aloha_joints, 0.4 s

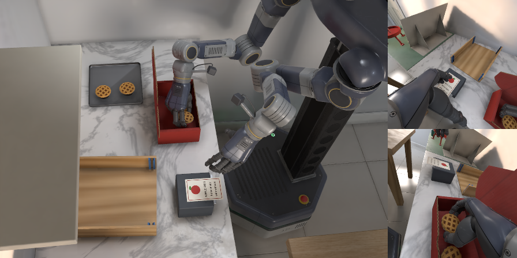R joints 6 20 -18 93 37 -87 -28, 455 -39 60, -17 14 -98, 64 77 0, 44, tips 15 18 124, 24 77 125, 7 77 125, -10 41 59, -21 40 54. L joints -57 56 75 130 -38 -101 6, 430 193 216, 20 -50 -84, -70 -68 23, 96, tips 15 12 123, 21 -106 124, 4 -106 125, -13 -107 122, -28 -104 102. Torso joints 558. Base. Camera 758 767 1321, -21 -50 -84, -95 30 6
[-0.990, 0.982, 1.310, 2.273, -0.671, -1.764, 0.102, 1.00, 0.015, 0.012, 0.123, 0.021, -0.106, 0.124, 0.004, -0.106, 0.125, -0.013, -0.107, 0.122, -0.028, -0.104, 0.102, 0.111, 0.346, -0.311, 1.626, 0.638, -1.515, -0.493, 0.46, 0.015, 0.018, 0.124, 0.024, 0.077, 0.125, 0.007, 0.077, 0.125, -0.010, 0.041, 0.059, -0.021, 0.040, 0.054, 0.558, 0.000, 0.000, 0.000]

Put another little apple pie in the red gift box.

[-0.990, 0.982, 1.311, 2.273, -0.671, -1.764, 0.102, 1.00, 0.015, 0.012, 0.123, 0.021, -0.106, 0.124, 0.004, -0.106, 0.125, -0.013, -0.107, 0.122, -0.028, -0.104, 0.102, 0.115, 0.299, -0.312, 1.565, 0.629, -1.428, -0.558, 0.42, 0.015, 0.019, 0.124, 0.024, 0.076, 0.125, 0.007, 0.076, 0.125, -0.010, 0.042, 0.059, -0.020, 0.041, 0.054, 0.558, 0.000, 0.000, 0.000]
